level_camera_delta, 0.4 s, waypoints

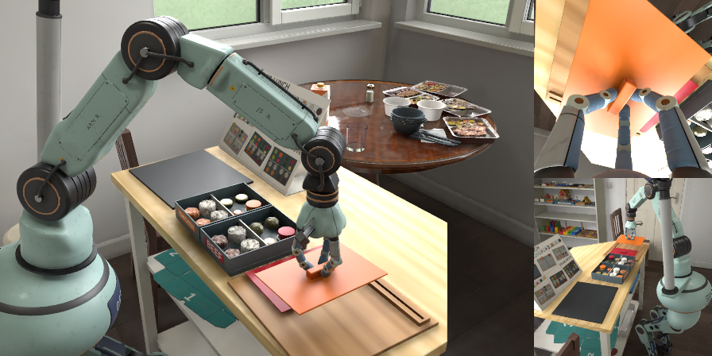R 105 635 864, 1 100 0, -53 1 85, 20, tips 0 -18 147, 15 11 148, -15 11 147. Base. Camera 752, 0 45 89, 100 0 0

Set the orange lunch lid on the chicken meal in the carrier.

R416500639501500501486t500520490i499488497m503487496 B500500500
